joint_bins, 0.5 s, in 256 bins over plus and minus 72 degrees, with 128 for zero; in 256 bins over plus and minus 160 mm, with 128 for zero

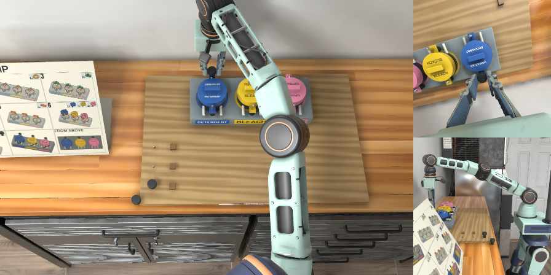R joints 5 61 65 38 -54 99 -149, 664 153 140, 0 0 -100, 1 100 0, 25. Torso joints 440. Base. Camera -56 187 1239, 42 -1 -91, -1 -100 1

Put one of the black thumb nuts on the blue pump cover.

129 127 125 130 131 126 149 30 128 128 128 128
